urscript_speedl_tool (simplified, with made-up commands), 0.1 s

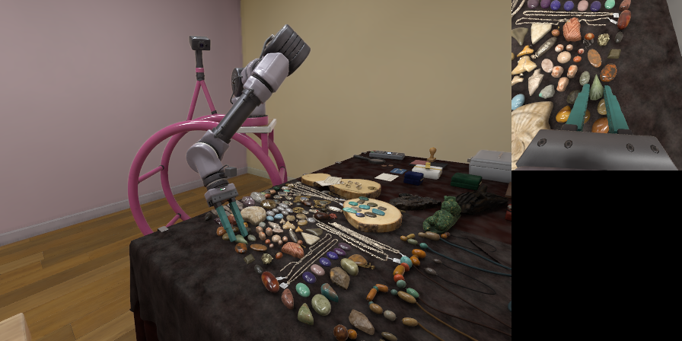R -59 359 628, 38 80 -46, -77 0 -64, 27. Camera 374, -1 28 96, 100 3 0

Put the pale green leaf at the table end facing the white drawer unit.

speedl(in_tool([0.011, 0.004, -0.017, 0.00, 0.00, 0.00]), a=5)
rq_move(173)
